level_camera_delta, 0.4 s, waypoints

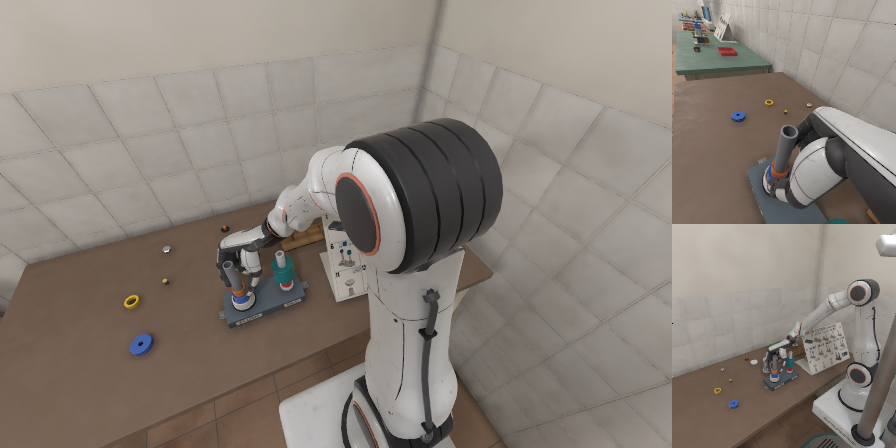R -259 629 390, -18 91 -38, -89 1 45, 27, tips 22 33 177, 22 98 178, 10 64 93, -14 57 83, -31 59 74. Base. Camera 737, 0 71 70, 100 0 0

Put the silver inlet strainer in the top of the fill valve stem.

R500470501500501500499t500499500i500501500m499498510r500500508l501497509 B500500500
